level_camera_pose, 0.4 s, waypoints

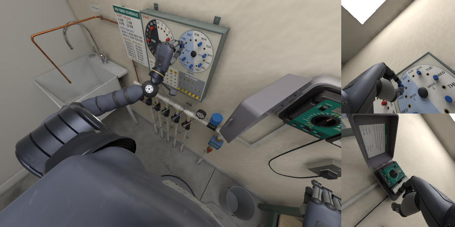R 447 432 17, 65 32 69, -5 -88 47, 11, tips 15 28 125, 16 64 125, 6 44 75, -10 40 66, -21 39 60. L 42 235 509, 60 0 80, 0 100 0, 1, tips 15 -34 124, 16 -56 125, 7 -45 63, -10 -42 56, -22 -42 51. Base. Head 36 55. Camera 1516, 0 82 57, 100 0 0
R612608254565532569495412547011t500500500i500500500m500500500r500500500l500500500 L510559377560500580500600500001t500500500i500500500m500500500r500500500l500500500 B500500500 E500500

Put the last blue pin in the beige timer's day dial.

R612608254565532569495412547010t500501499m500499500 L511559378560499580500600501000t502489497i502511496l501501500 B500500499
